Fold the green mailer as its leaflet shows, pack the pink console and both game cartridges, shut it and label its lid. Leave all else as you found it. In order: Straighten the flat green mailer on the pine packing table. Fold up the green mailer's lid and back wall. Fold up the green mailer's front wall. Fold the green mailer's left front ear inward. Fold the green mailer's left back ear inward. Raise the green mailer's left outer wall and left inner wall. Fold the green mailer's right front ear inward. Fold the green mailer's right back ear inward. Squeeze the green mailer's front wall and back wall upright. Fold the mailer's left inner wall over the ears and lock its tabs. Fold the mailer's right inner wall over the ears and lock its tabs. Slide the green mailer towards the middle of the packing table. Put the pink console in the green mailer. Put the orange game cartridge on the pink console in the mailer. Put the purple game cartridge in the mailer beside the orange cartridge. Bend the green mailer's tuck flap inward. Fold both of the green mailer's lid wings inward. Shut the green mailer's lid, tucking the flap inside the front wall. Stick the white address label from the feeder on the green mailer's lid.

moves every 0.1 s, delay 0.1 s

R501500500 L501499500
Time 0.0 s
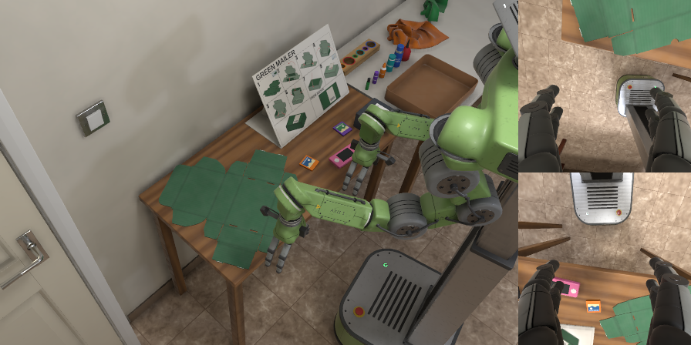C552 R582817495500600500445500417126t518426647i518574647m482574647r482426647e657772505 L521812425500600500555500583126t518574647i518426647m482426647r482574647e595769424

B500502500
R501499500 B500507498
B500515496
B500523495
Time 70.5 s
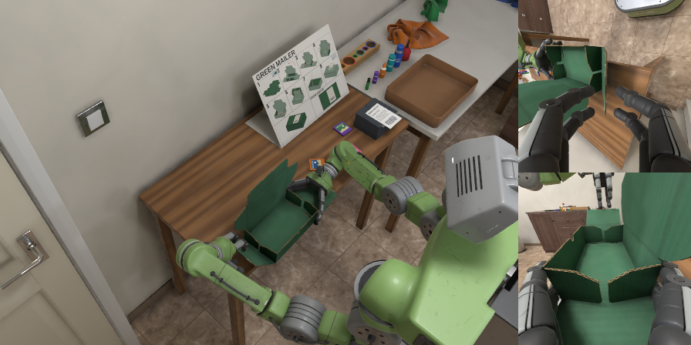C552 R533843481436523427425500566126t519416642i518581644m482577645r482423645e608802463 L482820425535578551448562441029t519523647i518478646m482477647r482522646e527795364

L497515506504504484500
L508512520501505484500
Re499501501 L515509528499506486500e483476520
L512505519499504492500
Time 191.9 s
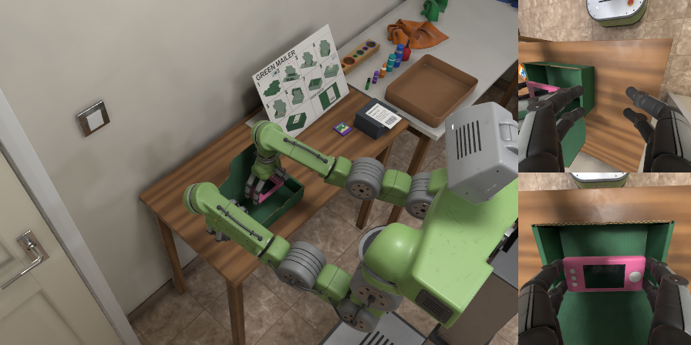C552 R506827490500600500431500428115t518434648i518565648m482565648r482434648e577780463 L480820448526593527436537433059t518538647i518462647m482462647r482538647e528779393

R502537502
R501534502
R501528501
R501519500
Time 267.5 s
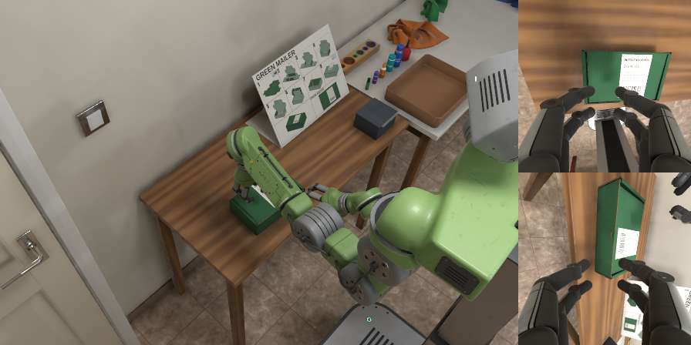C552 R542824472445569547448427544040t518472647i518528647m482528647r482472647e654773440 L496811474510599509573487567028t518522646i518478647m482478647r482522646e537758408

R501499498
R501499498
R501499499
hold
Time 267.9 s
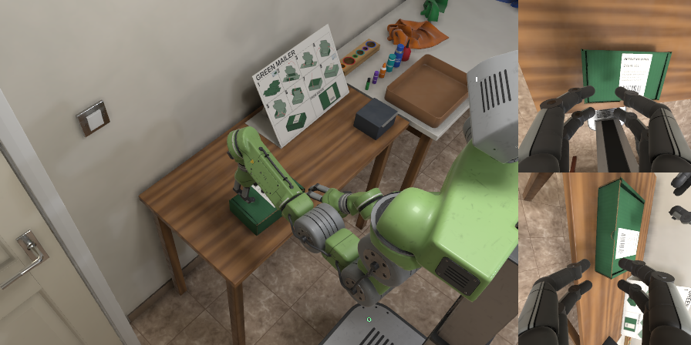C552 R543824471445568547448427544040t518472647i518528647m482528647r482472647e654773440 L496811474510599509573487566028t518522646i518478647m482478647r482522646e537758408

hold
hold
hold
hold
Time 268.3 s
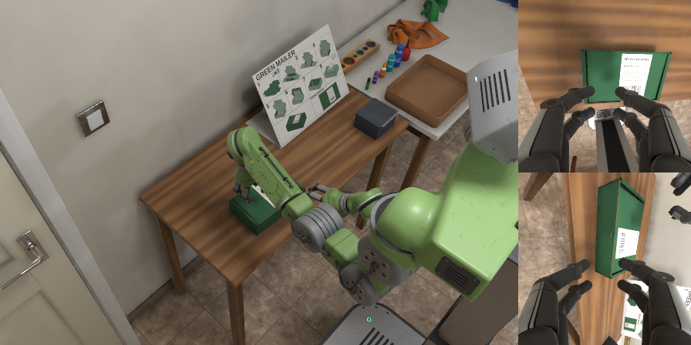C552 R543824471445569547448427544040t518472647i518528647m482528647r482472647e654773440 L496811474510599509573487567028t518522646i518478647m482478647r482522646e537758408

hold
hold
hold
hold
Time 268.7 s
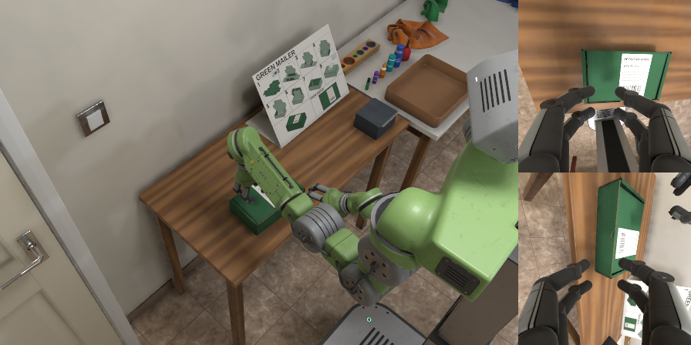C552 R543824471445568547448427544040t518472647i518528647m482528647r482472647e654773440 L496811474510599509573487566028t518522646i518478647m482478647r482522646e537758408

done
